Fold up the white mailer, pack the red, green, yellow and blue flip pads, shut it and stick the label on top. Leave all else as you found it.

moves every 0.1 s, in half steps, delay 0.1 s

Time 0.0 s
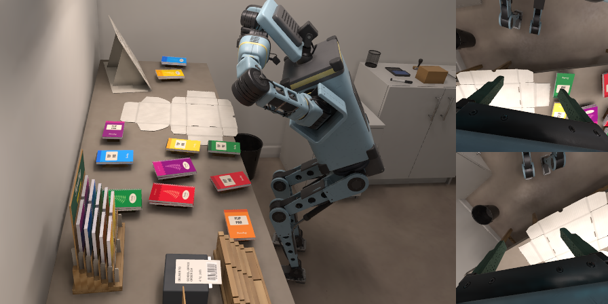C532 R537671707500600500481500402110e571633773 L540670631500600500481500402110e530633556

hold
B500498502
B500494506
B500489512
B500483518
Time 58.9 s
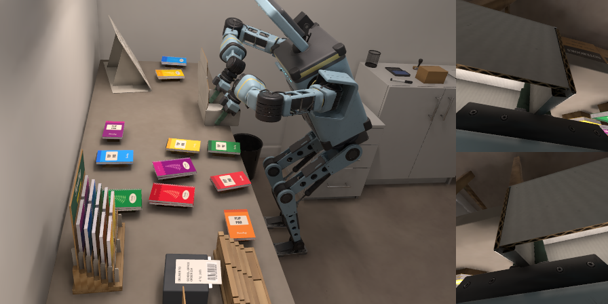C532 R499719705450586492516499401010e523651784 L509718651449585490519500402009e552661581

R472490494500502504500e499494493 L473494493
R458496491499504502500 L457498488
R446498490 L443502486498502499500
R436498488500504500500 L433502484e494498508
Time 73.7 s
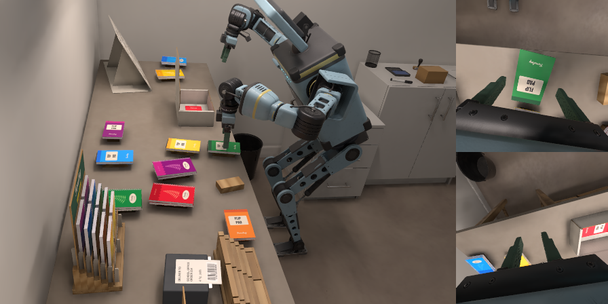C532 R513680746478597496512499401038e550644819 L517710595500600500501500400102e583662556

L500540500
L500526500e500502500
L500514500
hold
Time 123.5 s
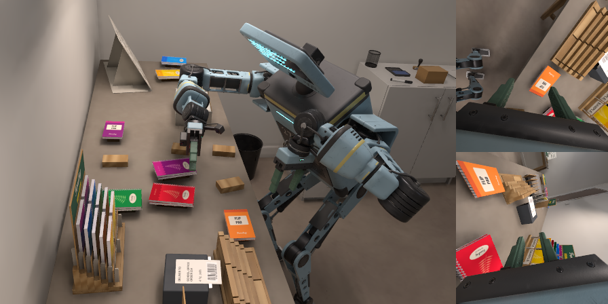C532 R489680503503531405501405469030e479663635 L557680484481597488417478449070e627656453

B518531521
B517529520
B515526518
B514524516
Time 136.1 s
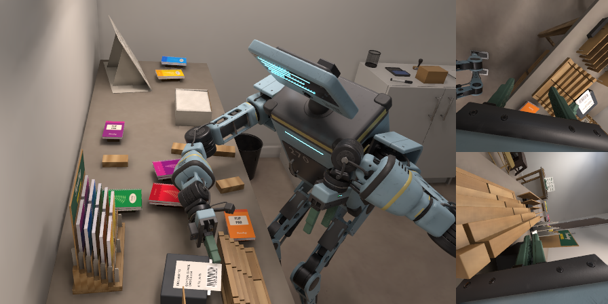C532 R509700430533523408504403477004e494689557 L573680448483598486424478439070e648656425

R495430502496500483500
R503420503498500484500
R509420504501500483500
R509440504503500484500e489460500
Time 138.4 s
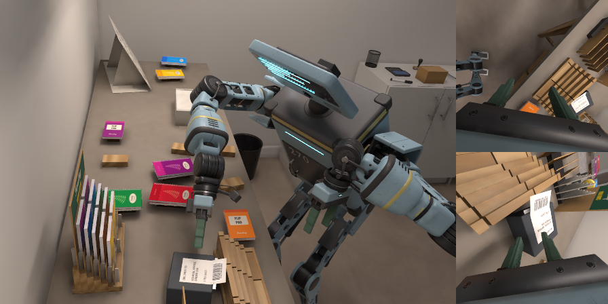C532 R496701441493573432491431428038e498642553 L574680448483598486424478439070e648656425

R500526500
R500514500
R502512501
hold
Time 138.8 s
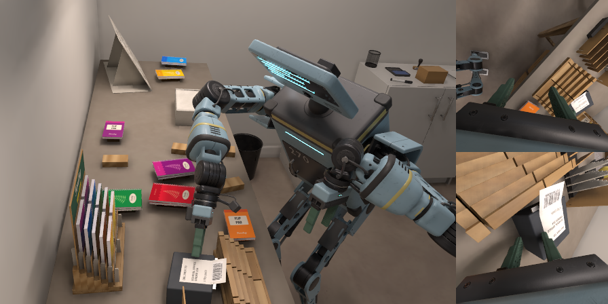C532 R496707441490576436488435425039e500644550 L574680448483597486424478439070e648656425

hold
R502518501 L480502491498504506460
R500524500 L455504483495510511460
R498524499 L427508473492518518460
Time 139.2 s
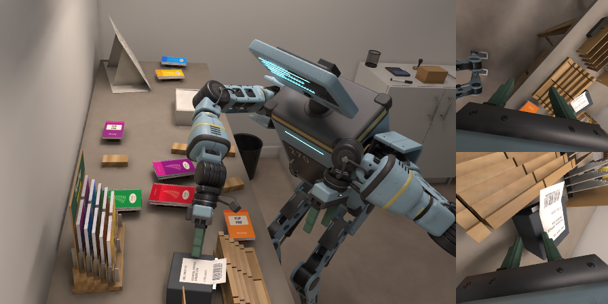C532 R496707441490575435488434425040e499644550 L571680447480597485423475441062e646657424

R494524499504500500500 L403510463490524524469
R487524499 L389512459486528527500
R479524498 L384510457486528529500e471516496
R472524499 L383510458487528531500
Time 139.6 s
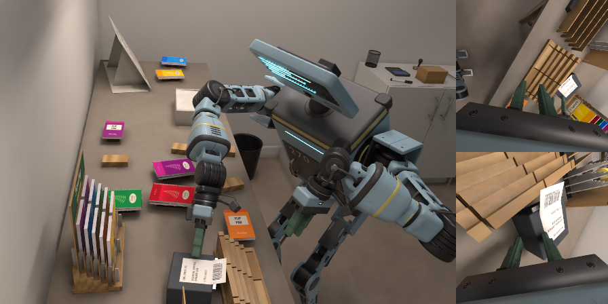C532 R496707441490575434489434426040e499645551 L554682441463592483420460455024e641660424

R468526499 L383508458487530531500
R467524497 L387510460486528529500
R468524497 L392508462486526529500
R473524497 L413508469490522524500
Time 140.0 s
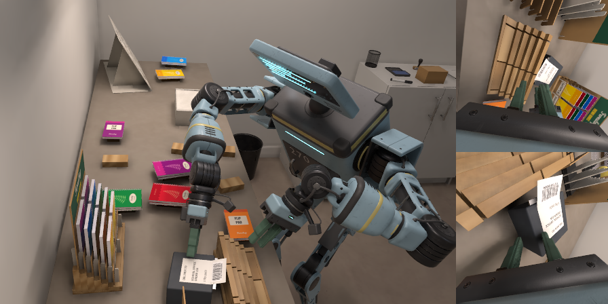C532 R492707441491575434490434426039e498647551 L529683433442580485424440476024e633664424

R477524499 L440506477493514517500
L469502487496506509500
hold
hold
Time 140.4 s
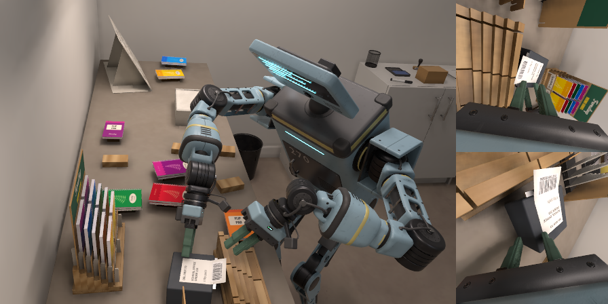C532 R489707441491575434489433426040e497649551 L516684429431571488430430488024e627668424

hold
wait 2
L495504496
L493506497
hold
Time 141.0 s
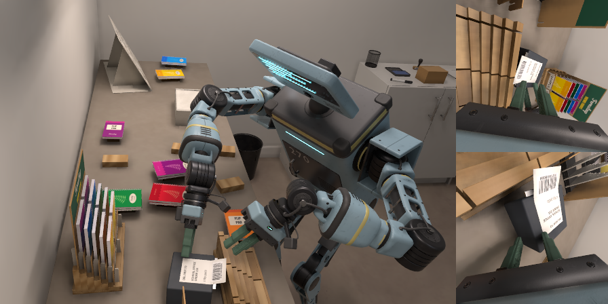C532 R489707441491575434489434426040e497649551 L516684429430571488430429488024e628668424

hold
hold
R496510500 L493508480502500490520
R498498499 L487514460504500480500e467482505
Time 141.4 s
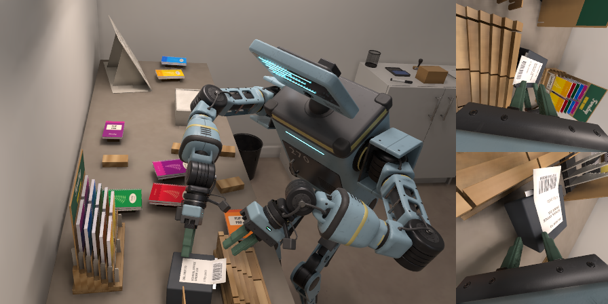C532 R489707441490575435489434426039e497649551 L515685428432573489428431488025e626668424

R499492497 L480520441506500472500e443476510
R498490495 L477522431504500465500e425474518
R500494496 L476534440504500465500
L474546454504500469500
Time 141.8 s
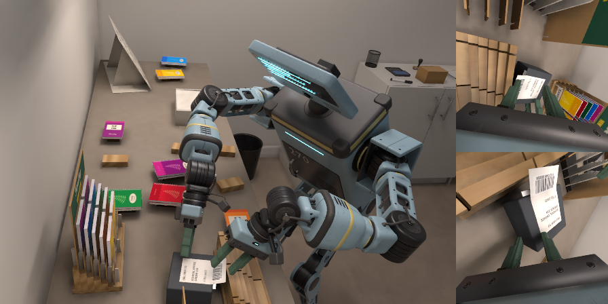C532 R489705440490576436488436424038e498648550 L510690415451587492414450486044e611664428

L475554472503500477500
L479556489502500486500
R501500498 L485546496
R499502491 L488532497
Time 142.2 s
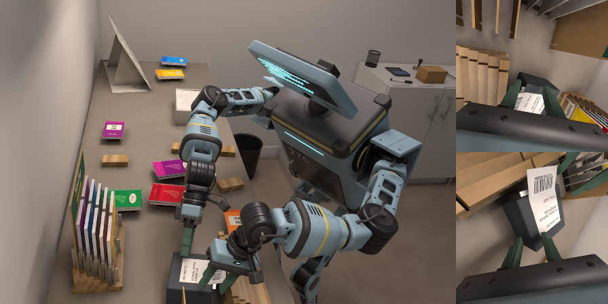C532 R489705440490577436488436424038e499648550 L505701411462592494409461485044e600666433

R499504491 L488516497498498504500
R497502492 L486506496498498506500
R491498492 L482498497498500510500
R481500489 L477496497498498514500
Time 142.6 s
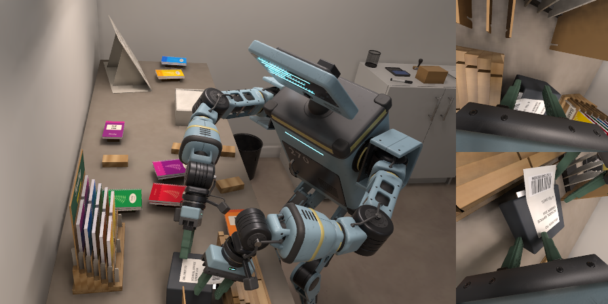C532 R488705438490577436488436424038e499650548 L503704411460591493410459485046e600667433

R471500487 L470498494497496516500
R462502482 L461498494496498520500
R457502477 L454498496495498522500
R456502475 L450498500497498523500
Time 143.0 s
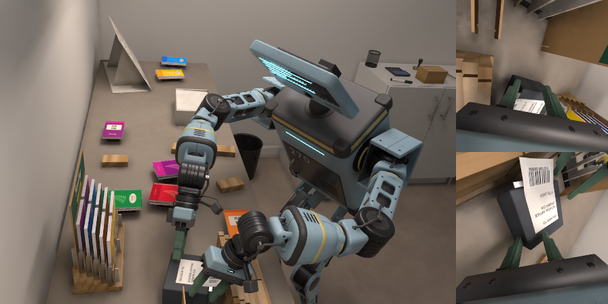C532 R482706436491578438489437423041e501655545 L499703407449585489416448484047e600669433

R464498473 L449496507499498523500
R471498477 L456496512499498522500e495504502
R483498480494500499507 L463496515501498518500e495502502
R486500481 L469498517
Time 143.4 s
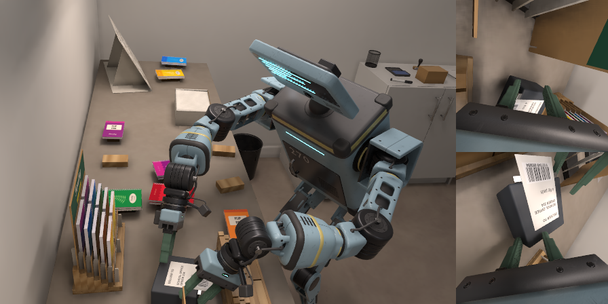C532 R476705434491578439489438422041e505660541 L494702405441579485422439484046e600670433

L481492520
R498498488 L494484513
L512468512501502507500
L529452513501506507480
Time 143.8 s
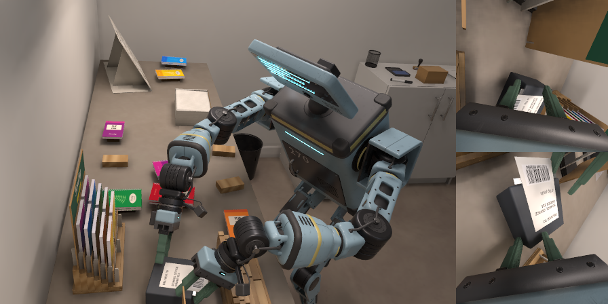C532 R474706433491578438488437423040e507661539 L492702407439578486424437484046e600670433

L543444521501512507500
L552452531501518507500
L554474543501520507500
L551490554501522509500
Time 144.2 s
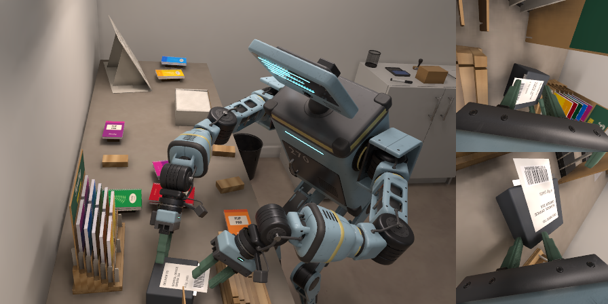C532 R474705433491577437488437424040e508661539 L503691413433574493426433493044e615669427

L541502552501518507500
L528506540502514505500
L514506523
L506502507502504501500
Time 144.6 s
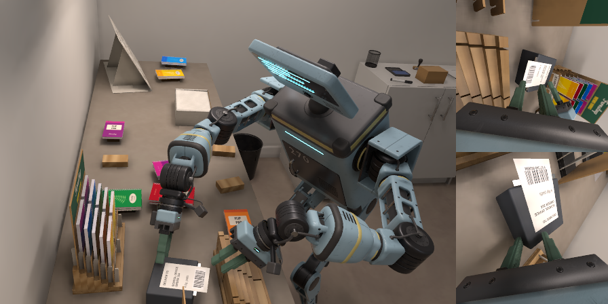C532 R474705433491577437489437424040e508661539 L510691422429571500429429500026e624672425

hold
L501502498
L500502500
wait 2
L502500501
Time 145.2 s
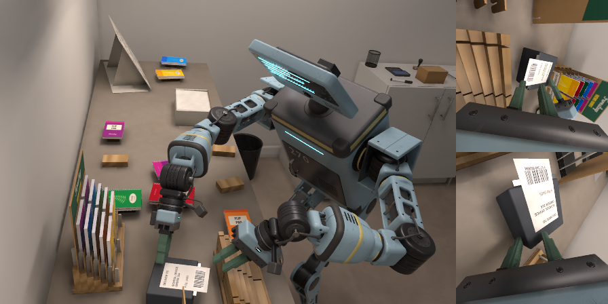C532 R474705433491577437488437424040e508661539 L510691422429571501429429501026e624672425

hold
hold
hold
R503504493 L491518490499508493500
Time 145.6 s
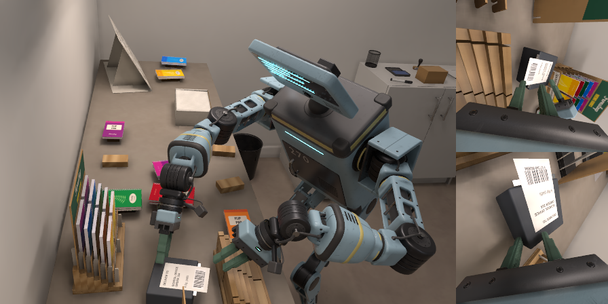C532 R474705433491577437488437424040e508661539 L510691423430571501429429501026e624672425

R503510493 L481536483499514487500e460494507
R501514492 L474544489499510487500
R501512492 L476540496499504491500
L478538501
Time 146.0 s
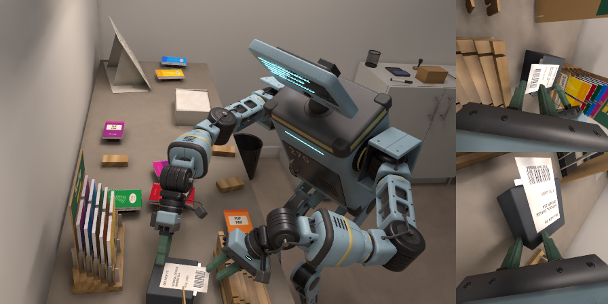C532 R474707433491577437488437424040e508662539 L506697421435576505424435506026e618672426

R503508493497500501507 L477532499
L479526498
L486516498499500502500
L489502500501500509500
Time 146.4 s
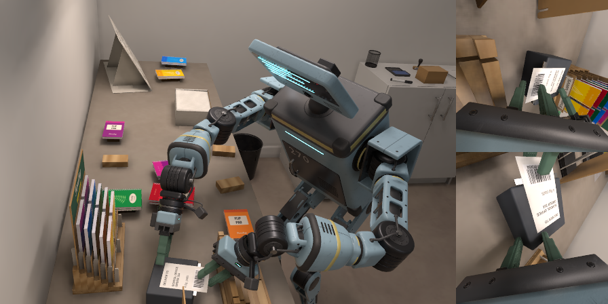C532 R474707433490577437489436424040e507662539 L502704421436577506423436506026e613675428

L492488499502500516500
L494480498501500522500
L496482498501500524500
L498488499502500516500
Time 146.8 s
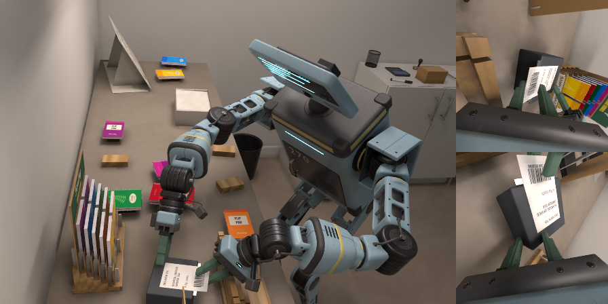C532 R474707433490577437489436424040e507662539 L500701421427568506432427506026e616677427

hold
hold
L499502497500500500474
hold
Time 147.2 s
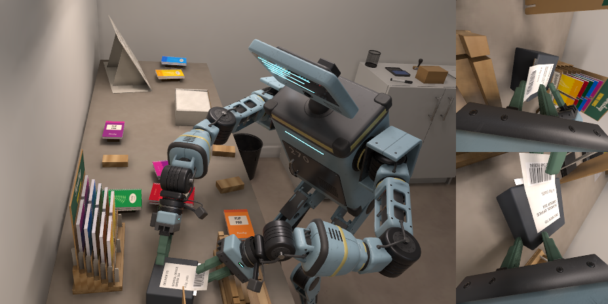C532 R474707433490577437489436424040e507662539 L500700421424564507436424505022e618678427

hold
hold
L503508497
hold
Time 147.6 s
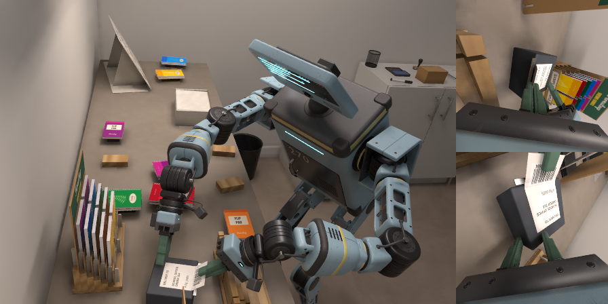C532 R474707433490577436489436424040e507662539 L500699421423564506437423505000e618678427

hold
hold
L502502496
L502496496
L501482498
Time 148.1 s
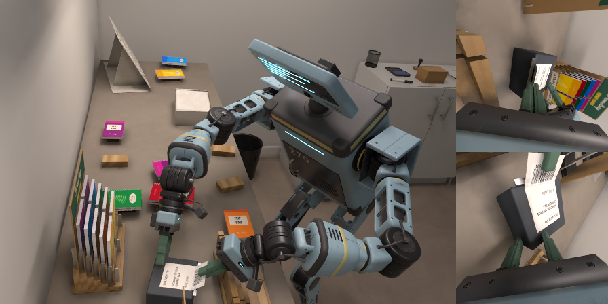C532 R474707433490577436489436424040e507662539 L500699421423564507436423505000e618678427

L502466496
L506452496
R503506493 L512444497
R504496500 L520436498e511466494
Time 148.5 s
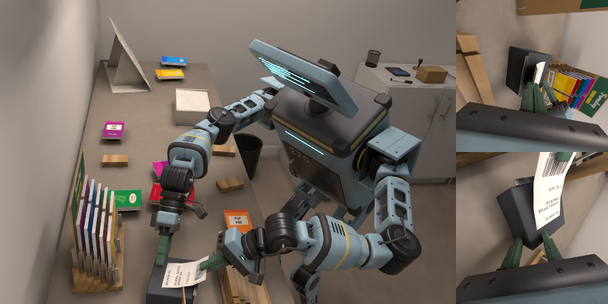C532 R474707433490577436489436424040e507662539 L501690421424564506436423506000e618674426

R506480511 L529432499500498500500e525466493
R508456532500502500500 L540436508502496501500e536470492
R509456541 L538454512500496500500
R505476524 L521478507500498500500
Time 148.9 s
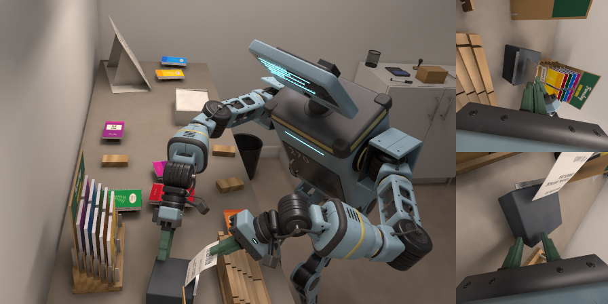C532 R475702436490577436488436424037e501656545 L507678421424564505436423504000e622668425

hold
R499504497
R500502500
hold
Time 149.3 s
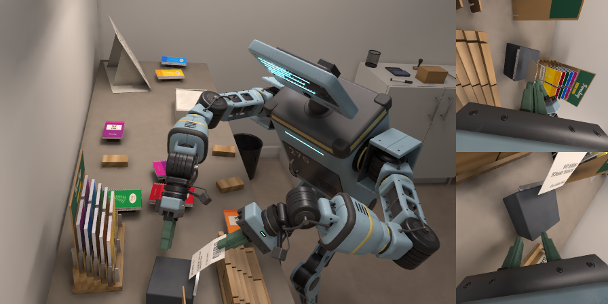C532 R476700439490577437488436424037e499653548 L509676422424564505436423504000e624667425

L499500502
hold
R501494507 L504496500
R505480524 L514488502
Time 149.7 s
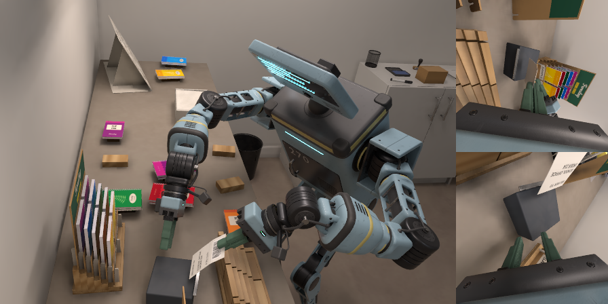C532 R476699439490577437488436424037e499653549 L509675422423564505436423504000e624667425

R510462548503502499500 L528478506499496502500
R517440577504504500500 L542474514498486504500
R520432600509504499500 L551476524498472504500
R518444616511504500500 L550488535499458508500e540506498
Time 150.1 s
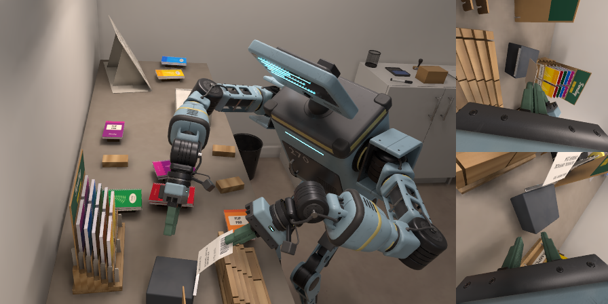C532 R478692449489578438487437424037e493643559 L515672424423563501437423501000e630666424

R515466626515502500500 L547498542497448512500e524512499
R511484636522502501500 L545502543497442512500e509502499
R511494642523502501500e473488604 L544500540497442512500
R512494644523502501500e464520604 L534496532497454512500
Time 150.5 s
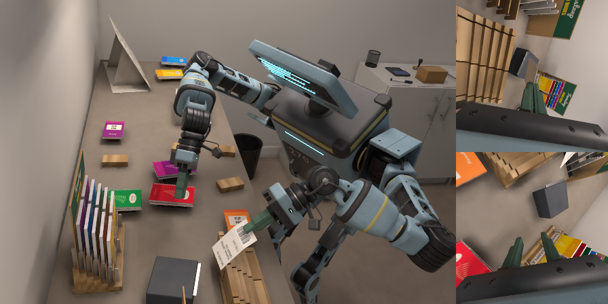C532 R482683475487583447485445418037e488629581 L526671432424558471445418481000e636667423

R509498647524502499500e465540602 L521500522499470506500
R508498645525502502500e477534599 L509502508499486502500
R509498645525502502500e485534596
R511494646525502502500e490538594
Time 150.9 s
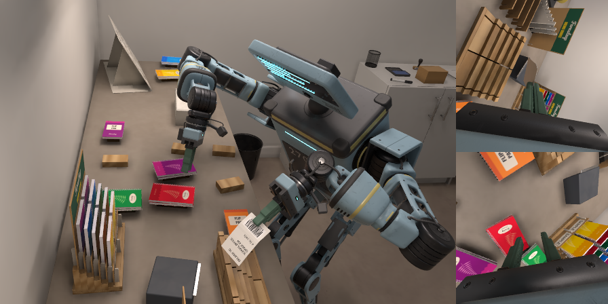C532 R484682510485592463485461409037e481636609 L531670436430552452457415471000e633666424

R511496646526502500500e497538594
R510496644524502499500e504536591 L499502502
R509496632523502501500
R507496601519500502500
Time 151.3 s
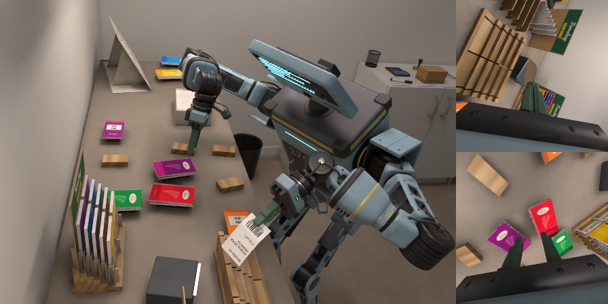C532 R487681537483596477483474405037e481642624 L531670436430553452456415471000e633666424

R505498565513500501500
R502500531
hold
hold
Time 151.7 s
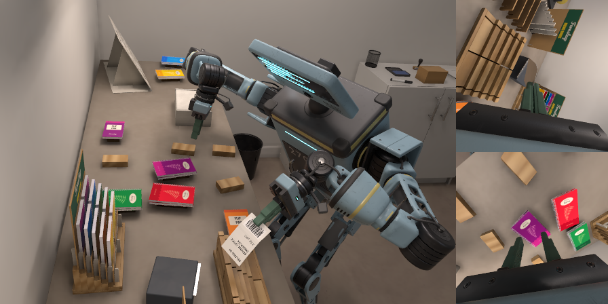C532 R488680553482597485483482403037e484645634 L531670436430553452456415471000e633666424

hold
hold
hold
B498497497
B495494493
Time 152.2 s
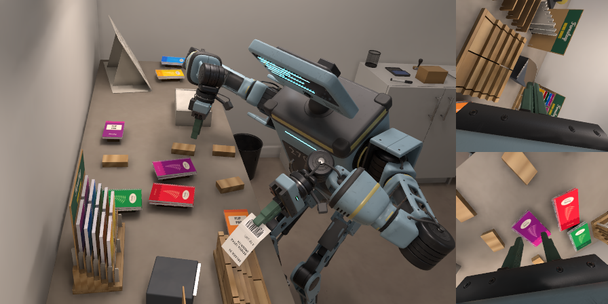C532 R488680553482597486483483403037e484645634 L531670436430553452456415471000e633666424

B493490488
B490486483
B487482479
B484479475
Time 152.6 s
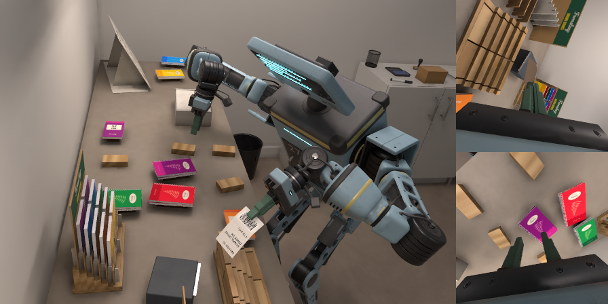C532 R487680562482597486480483404037e486645643 L527670444428553455455415472000e628666428

B482476472
B480473468
B478470465
R499500502 B476468462
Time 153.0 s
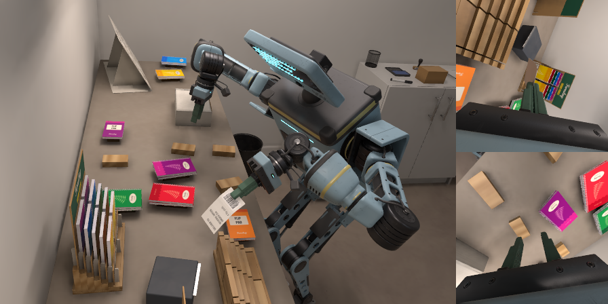C532 R487680585481597488472483406037e492645666 L516670464425553461453415476000e615666440

B474467460
B473465458
B472464456
B471463455
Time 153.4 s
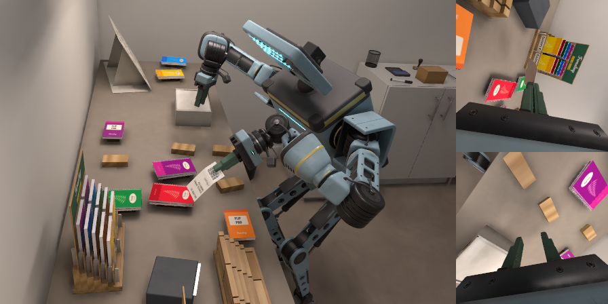C532 R490680618479597490461483410037e504645698 L504670495420553470451415482000e600666459

B471462454
B471462455
B471463455
B471464456
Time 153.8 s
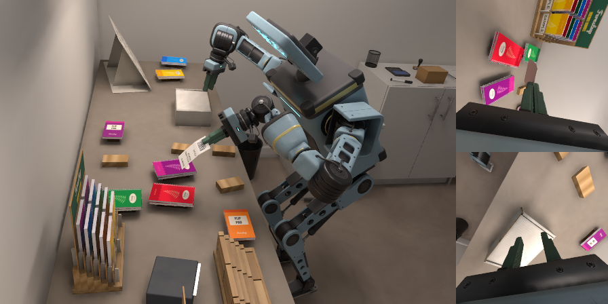C532 R497680656478597493449483416037e523645732 L495670531417553481448415489000e585666483

B472465457
B474466459
B476468461
B477470464
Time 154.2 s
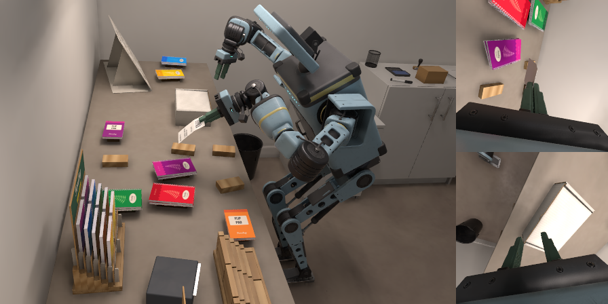C532 R510680689478597496438482423037e545645762 L492670567415553492447415495000e574666506

B479472467
B481475471
B484478474
B487482478
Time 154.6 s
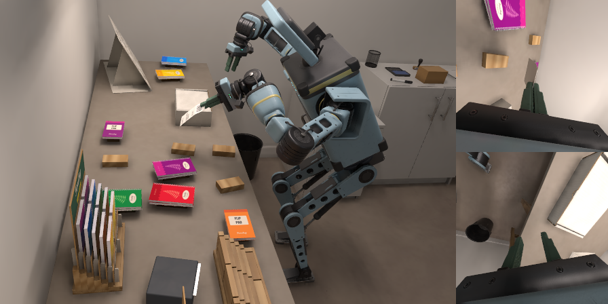C532 R522680715477597498431482430037e565645784 L492670594415553501447415501000e568666526

B489485482
B492489487
B495492491
B497496496
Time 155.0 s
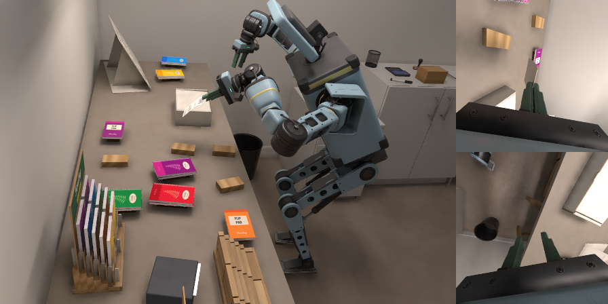C532 R530680728477597499427482434037e577645794 L493670610415553505447415504000e565666537

hold
hold
hold
hold
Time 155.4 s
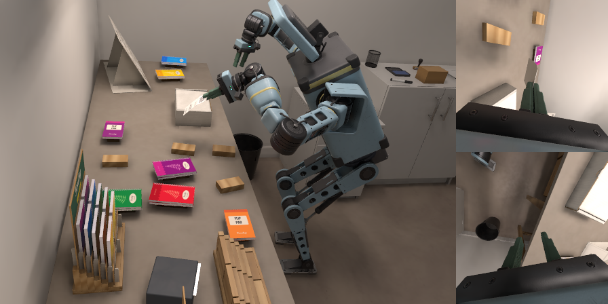C532 R531680729477597500427483434037e578645796 L494670611415553506447415504000e565666539

hold
hold
L499502523499498502500
L496506550500496504500
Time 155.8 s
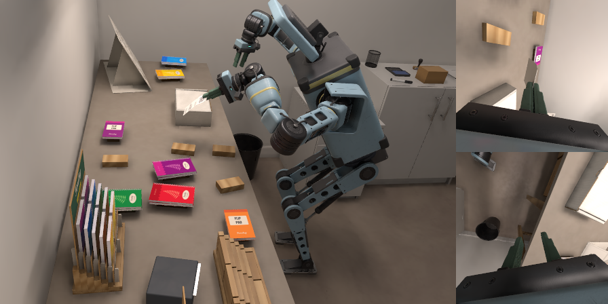C532 R531680729477597500427483434037e578645796 L493670611415553506447415504000e565666539

L491512587499492506500
L488514614499490508500
L488516630501490509500e419498622
L489516632500488511500e431492631
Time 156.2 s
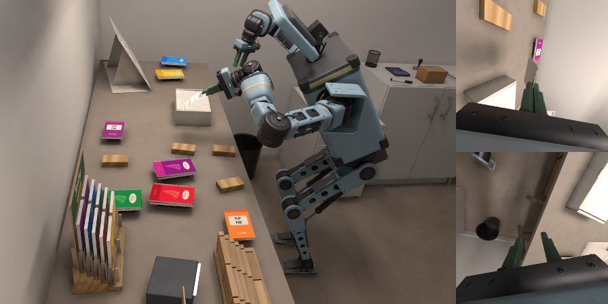C532 R531680729477597500427483434037e578645796 L492673632413549501451413501000e548667561

L491514633500488511500
L491514633500490511500
L490516631500490511500
L490516624500490511500e486500640
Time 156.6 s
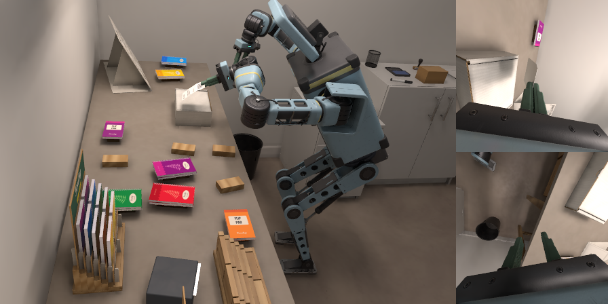C532 R531680730477597500427483434037e578645796 L489676660410542493458409497000e538667591

L493512597499492506500e497496610
L496506566500496504500
L497502532501498503500
hold
